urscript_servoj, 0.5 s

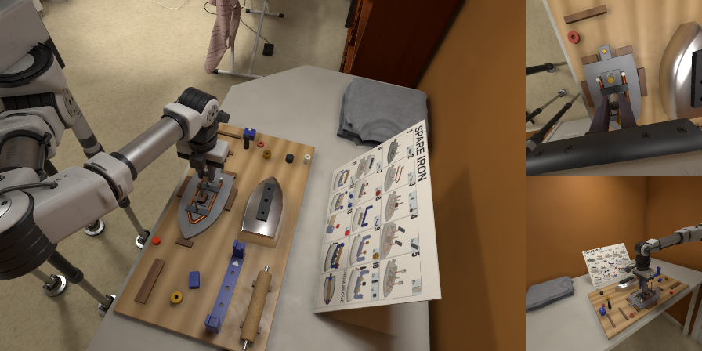R joints 59 103 -87 136 -79 82 -13, 566 62 100, 0 1 -100, 100 0 0, 17. Torso joints 599. Base. Camera 786 -374 752, -10 59 -80, 96 27 7
servoj([1.0224, 1.7999, -1.5192, 2.3782, -1.3751, 1.4352, -0.2182])
rq_move(216)
set_torso([0.599])
set_base([0.000, 0.000, 0.0000])

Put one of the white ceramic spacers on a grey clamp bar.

servoj([1.0060, 1.7535, -1.6099, 2.3863, -1.4750, 1.4054, -0.1981])
rq_move(236)
set_base([0.000, 0.000, -0.0001])
